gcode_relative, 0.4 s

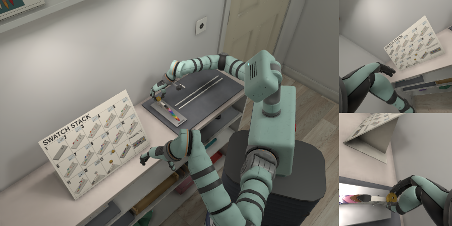R 601 -178 72, 0 0 -100, 92 39 0, 18, tips 12 25 104, 21 55 106, 5 55 104. L 420 356 329, 0 0 -100, -100 0 0, 81, tips 13 10 103, 18 -89 104, 3 -90 105. Base. Camera 235 859 1184, 19 -64 -75, -96 -29 0

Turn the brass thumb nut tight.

T1 G91 G1 X-0.4 Y0.7 Z0.0 A0.3 B-0.3 C-24.1 S0.9
T1 M100 (thumb) 0.5 1.2 0.0
T1 M100 (index) 0.4 -1.0 0.1
T1 M100 (middle) 0.0 -1.0 -0.1
